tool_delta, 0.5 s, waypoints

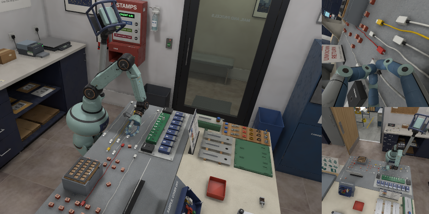R -138 1082 1349, -30 50 -81, 17 86 47, 5, tips 0 -6 142, 12 2 145, -13 2 145. Base. Camera 2023, 4 53 85, 100 -8 0

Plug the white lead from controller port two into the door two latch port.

R467456438476499499508t500511493i470489478m530490479 B500500500
